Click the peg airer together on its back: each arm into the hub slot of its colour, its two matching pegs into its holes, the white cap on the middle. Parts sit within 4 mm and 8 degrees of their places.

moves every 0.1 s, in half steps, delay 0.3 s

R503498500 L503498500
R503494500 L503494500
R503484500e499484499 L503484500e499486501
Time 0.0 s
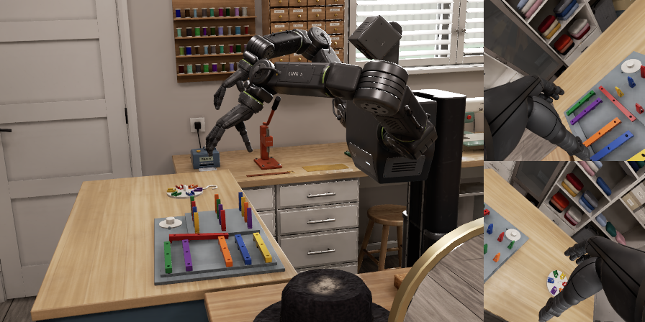C514 R492558656500600500401500486081t513490603i518589604m503590605r489590602l476588586e566513716 L492571557500600500599500514081t513510603i518411604m503410605r489410602l476412586e572531511

R503468500e499468499 L503468500e497468500
R503450500e499452499 L501450501e499452501
R503436500e499444499 L504436501e497444503
R503432500e499442499 L503432500e497442503
R503436500e499442499 L503434500e499442501
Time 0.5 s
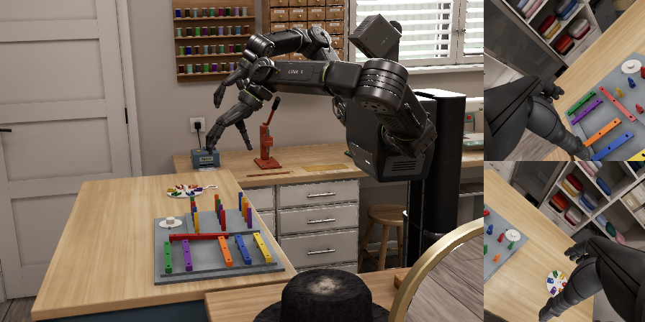C514 R491555656500600500401500486081t513490603i518589604m503590605r489590602l476588586e566509716 L491568557500600500599500514081t513510603i518411604m503410605r489410602l476412586e573527511

R501438501e499442499 L503438500e499442501
R501442501e499444499 L501442501e499444501
R501444501e499444499 L501444501e497446500
R504444501e499444499 L503444500e497446500
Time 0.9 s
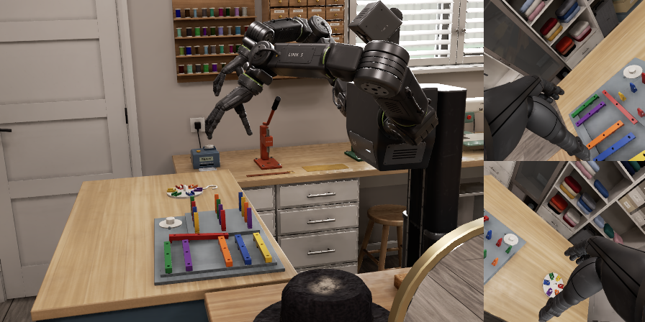C514 R492545656500600500401500486081t513490603i518589604m503590605r489590602l476588586e566502716 L492559557500600500599500514081t513510603i518411604m503410605r489410602l476412586e573520511

R504444501e499444499 L503444500e497444500
R503442500e497444500 L503442500e499444501
R503448500e496446499 L503448500e497444500
R503460500e494450500 L503460500e497452500
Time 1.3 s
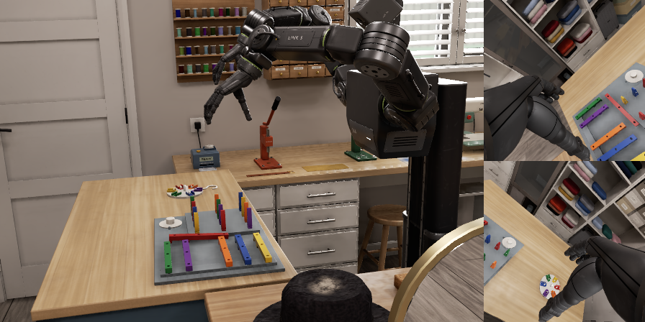C514 R491536656500600500401500486081t513490603i518589604m503590605r489590602l476588586e566493716 L491550557500600500599500514081t513510603i518411604m503410605r489410602l476412586e573511511

hold
hold
R503496500
hold
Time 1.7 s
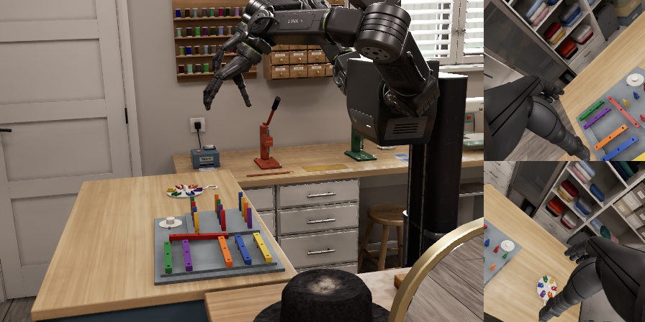C514 R492528656500600500401500486081t513490603i518589604m503590605r489590602l476588586e566483716 L492542557500600500599500514081t513510603i518411604m503410605r489410602l476412586e573501511

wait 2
B500500501
B501499507
B504498518
L501498501 B507497531
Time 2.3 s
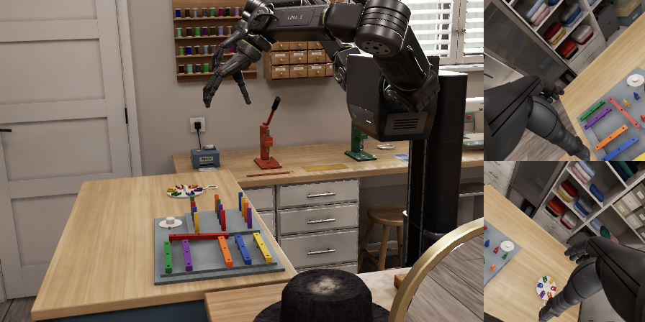C514 R492527656500600500401500486081t513490603i518589604m503590605r489590602l476588586e566482716 L492541557500600500599500514081t513510603i518411604m503410605r489410602l476412586e573501510

B509496543
B511495554
B513494563
B515494571
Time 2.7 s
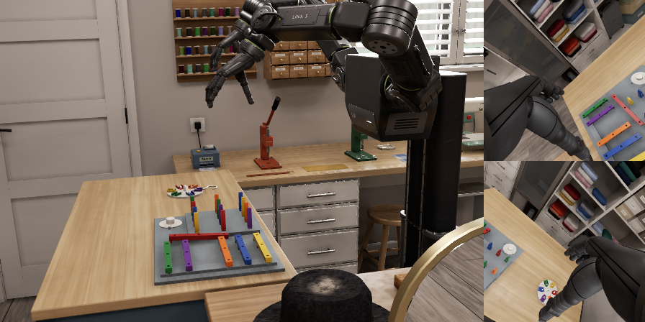C514 R489527651500600500402500482081t513490603i518589604m503590605r489590602l476588586e560482714 L494541552500600500598500519081t513510603i518411604m503410605r489410602l476412586e576501509

B516493577
B517493581
B517493582
B518493582
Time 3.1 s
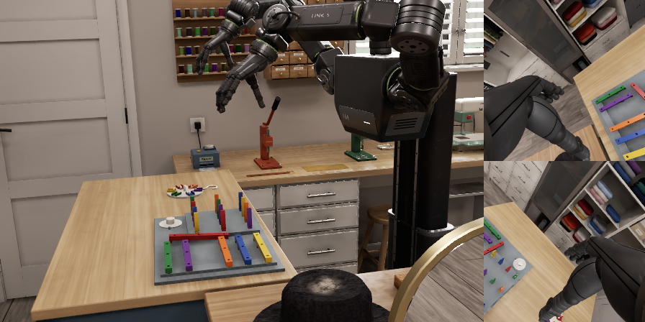C514 R480527630500600500406500465081t513490603i518589604m503590605r489590602l476588586e540482704 L501541533500600500594500535081t513510603i518411604m503410605r489410602l476412586e591501505

B517493580
B516493576
B514494569
B513495561
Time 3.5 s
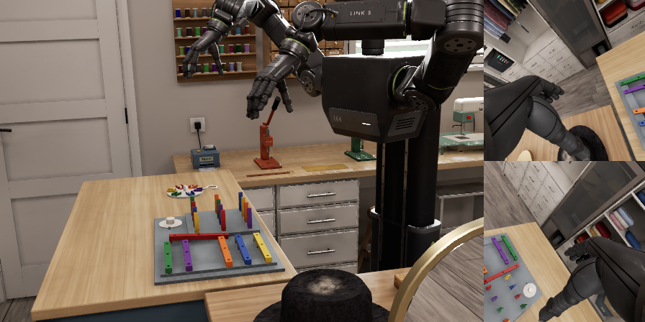C514 R474527596500600500419500442081t513490603i518589604m503590605r489590602l476588586e510482680 L520541508500600500581500558081t513510603i518411604m503410605r489410602l476412586e616501504

B511496551
B509496540
B506497528
B503498516
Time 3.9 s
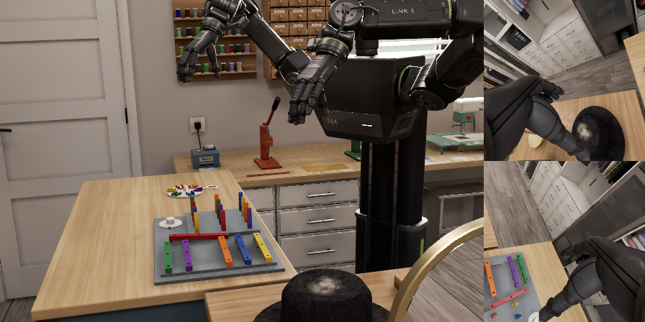C514 R476527573500600500430500429081t513490603i518589604m503590605r489590602l476588586e498482665 L535541494500600500570500571081t513510603i518411604m503410605r489410602l476412586e628500506

hold
hold
hold
hold
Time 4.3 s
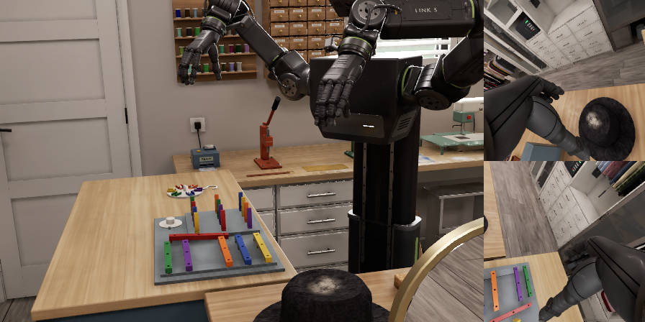C514 R478527560500600500436501423081t513490603i518589604m503590605r489590602l476588586e492482655 L544541487500600500564500577081t513510603i518411604m503410605r489410602l476412586e636500508

hold
hold
Rr500499500
Ri501500500m501500500r500483501l501493503
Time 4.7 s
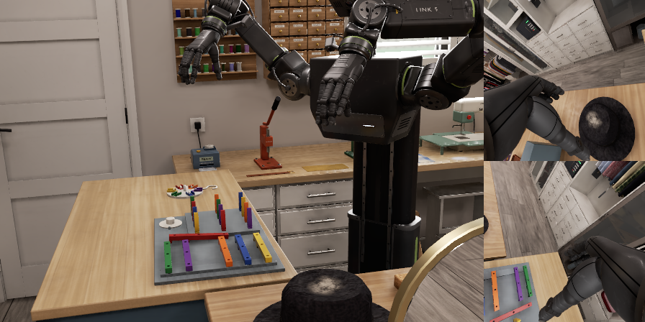C514 R478527561500600500436500423081t513490603i518589604m503590605r489590602l476588586e492482655 L545541488500600500564500577081t513510603i518411604m503410605r489410602l476412586e636500508

Ri502500500r501456489l503469505
Rm502500500r502447464l506449489
Rr502464455l505454464
Rr501487466l504477460
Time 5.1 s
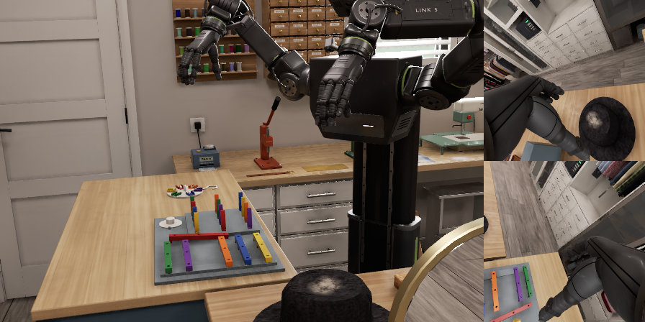C514 R478527561500600500436500423081t513490603i518589604m504590605r490580603l477583588e492482655 L544541488500600500564500577081t513510603i518411604m503410605r489410602l476412586e636500508

Rl501497475
Rr500500496l500500494
Rr500500498l500500498
R500498506499502499500
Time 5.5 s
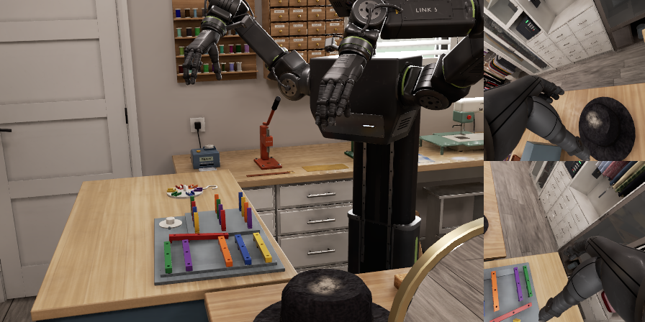C514 R478527561500600500436500423081t513490603i520589604m505590605r491534560l483532559e492482655 L544541488500600500564500577081t513510603i518411604m503410605r489410602l476412586e636500508

R491494510494504497500l500500499
R478492521490508496500l500500499
R464488535483512492500e492520544
R450486547477516487500e491530561
R441486557471520482500e490544577
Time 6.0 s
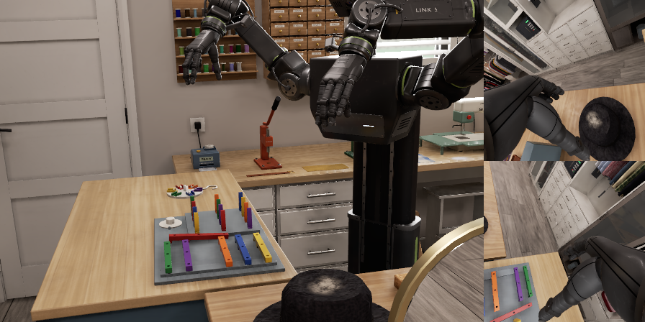C514 R477527561501600499435500424081t513489603i520589604m505590605r491533556l482532551e492483657 L545541488500600500564500577081t513510603i518411604m503410605r489410602l476412586e636500508

R434490564463522478500e485560586
R433498569457522473500e484580593
R437508564451520467500e480600595
R446520557446518462500e475622588
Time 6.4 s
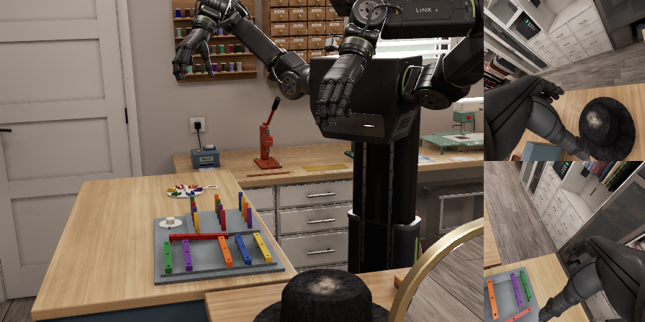C514 R470525568508599485429495430081t513489603i520589604m505590605r491533556l482533550e490489669 L545541488500600500564500577081t513510603i518411604m503410605r489410602l476412586e636501508

R460532539441512455500e469644574
R478544515439506448500e463660550
R498564487444502439500e457672521
R518592459458502430500e453672487
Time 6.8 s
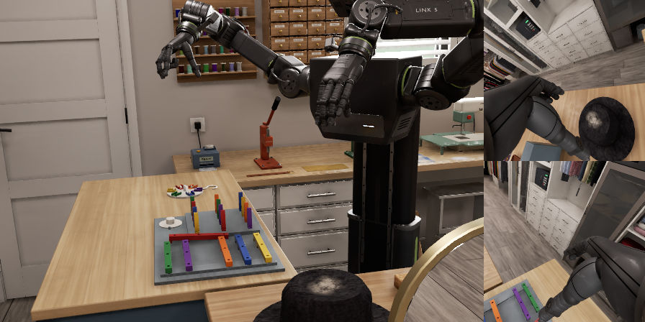C514 R461525576519590462421491439081t513489603i520589604m505590605r491533556l482533550e488502680 L544541488500600500564500577081t513510603i518411604m503410605r489410602l476412586e636501508

R539620433479502422500e449670452
R566642411500498416500e450648421
R602644390517492418500e452628395
R642638372530482428500e452602365
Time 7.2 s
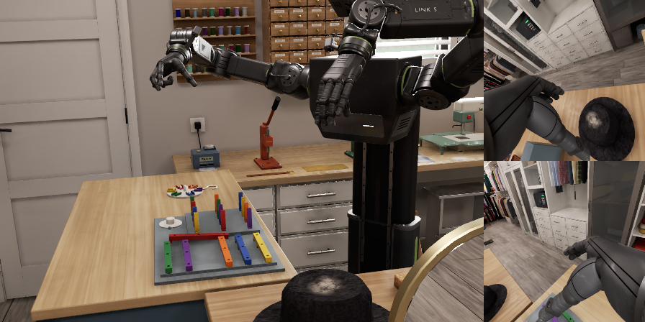C514 R459533576542564435417498444081t513489603i520589604m505590605r491533556l482533550e481528686 L544541488500600500564500577081t513510603i518411604m503410605r489410602l476412586e636501508

R675626364541476443500e455576341
R701614372549470458500e462548321
R715606386557468476500e470514312
R717602410561468495500e482486307
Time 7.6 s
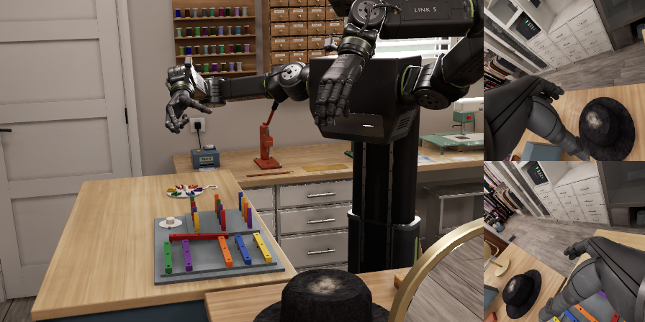C514 R472555560568540438426536442081t513489603i520589604m505590605r491533556l482533550e474550672 L544541488500600500564500577081t513510603i518411604m503410605r489410602l476412586e636500508

R703600438563472516500e495454308
R675602466561478533500e512428312
R634604491559484551500e526410327
R588602509553492564500e538396344
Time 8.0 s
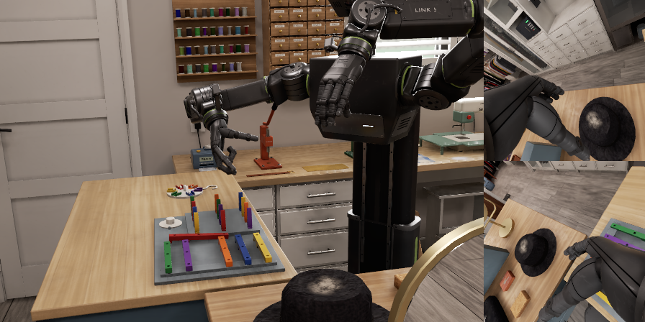C514 R504573540584539462446565446081t513489603i520589604m505590605r491533556l482533550e468556644 L544541488500600500564500577081t513510603i518411604m503410605r489410602l476412586e636500508

R541596520544498574500e553386360
R496582526534504582500e562384381
R456564525526508585500e568382400
R426544522517510585500e575388417
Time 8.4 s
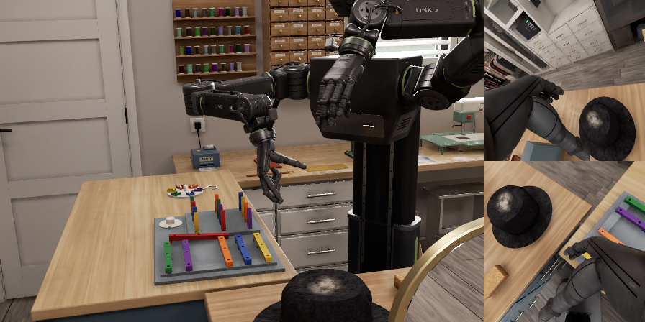C514 R529590537576564488437568462081t513489603i520589604m505590605r491533556l482533550e470544616 L545541488500600500564500577081t513510603i518411604m503410605r489410602l476412586e636500508

R406522518509512583500e577394432
R397502513503512578500e571410448
R397488510498512568500e566422460
R405476507495510560500e559436470
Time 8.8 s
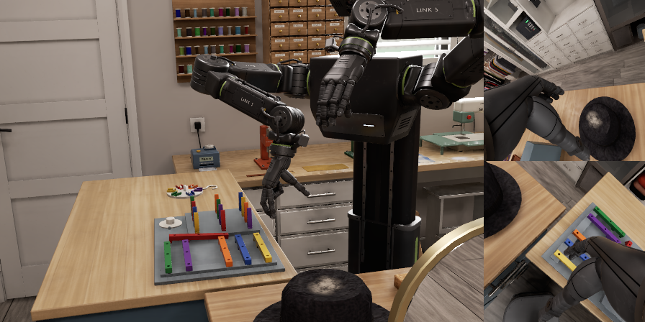C514 R523604541535594500409534475081t513489603i520589604m505590605r491533556l482533550e483521596 L545541488500600500564500577081t513510603i518411604m503410605r489410602l476412586e636500508

R420472506496510550500e551448476
R437474505495508539500e540464482
R458480505497506527500e528476487
R475488504e517488493
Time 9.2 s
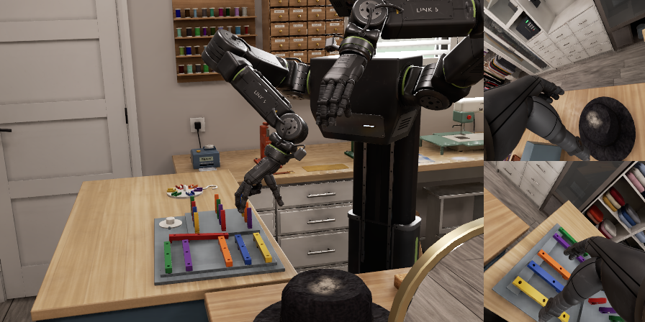C514 R507603542502600499402502480081t513489603i520589604m505590605r491533556l482533550e490511591 L545541488500600500564500577081t513510603i518411604m503410605r489410602l476412586e636500508

hold
hold
hold
hold
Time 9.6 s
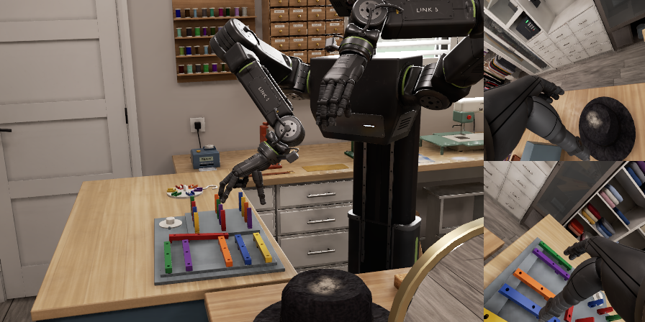C514 R498599542483599497403483484081t513489603i520589604m505590605r491533556l482533550e496506589 L545541488500600500564500577081t513510603i518411604m503410605r489410602l476412586e636500508

hold
hold
R502498504
R502498507
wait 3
R499504501t500501500i500497501m500499500
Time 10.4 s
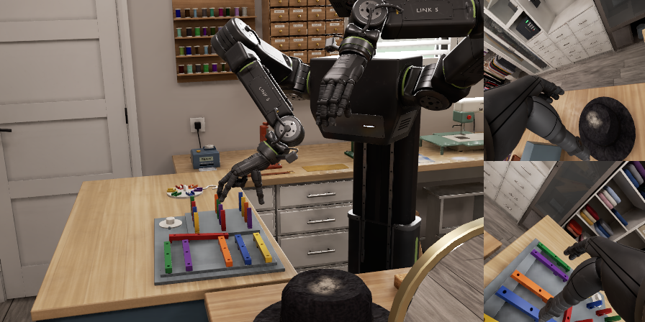C514 R498599542483599498403483484081t513489603i520589604m505590605r491533556l482533550e496506589 L545541488500600500564500577081t513510603i518411604m503410605r489410602l476412586e636500508

R496512502500500497500t500506501i500491501m500493500
R487530502500498494500t500511501i500486501m500488500
R476548503501498490500t500515501i500488500m500488500
R463568502502498486500t500513500i500489500m500488500
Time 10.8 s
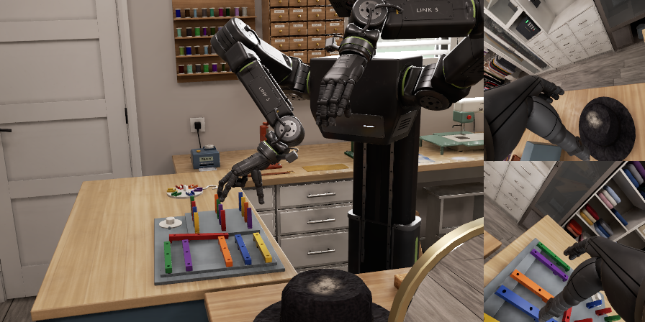C514 R498599543483599498403483484081t513490603i520587605m505589605r491533556l482533550e496506589 L545541488500600500564500577081t513510603i518411604m503410605r489410602l476412586e636500508

R455582502502500483500t500512500i500489500m500488500e444576517
R452590503503500481500t500513500i500489500m500488500e446582519
R455592502502500483500t500506500i500496500m500489500e447588523
R465588503502500486500t500504500i500495500m500495500e459586519
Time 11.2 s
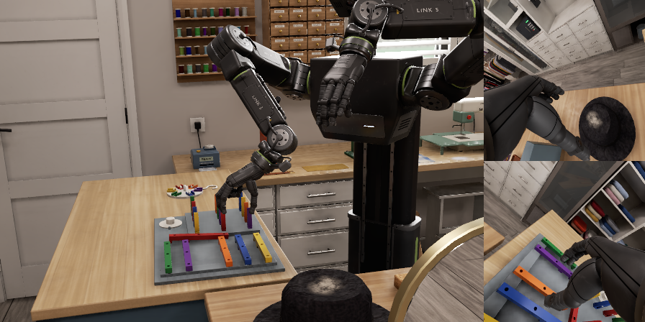C514 R494607542489599498402488483054t513506605i520571606m505574605r491533556l482533550e493510589 L545541488500600500564500577081t513510603i518411604m503410605r489410602l476412586e636500508

R476576503t500503500m500496500
R488556505500500494500t500503500
R495534503i500498500m500497500
Rt500510498i500494499m500494498r500501498l501501499
